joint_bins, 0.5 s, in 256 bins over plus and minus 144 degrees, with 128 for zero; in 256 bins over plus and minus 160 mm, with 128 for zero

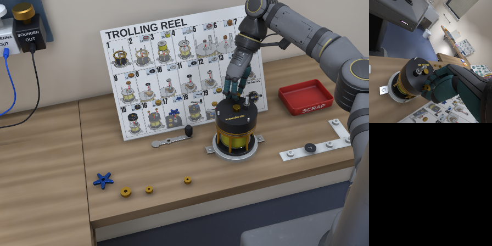R joints 28 83 88 50 -47 100 -99, 534 75 962, 1 0 -100, -58 82 0, 11, tips 13 28 104, 20 52 105, 5 51 105. Torso joints 577. Base. Camera -220 350 1658, 70 -12 -70, -23 -97 -6

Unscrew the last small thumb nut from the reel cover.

149 117 124 164 122 87 183 59 129 120 130 129 134 129 128 134 129 128 128 128 128
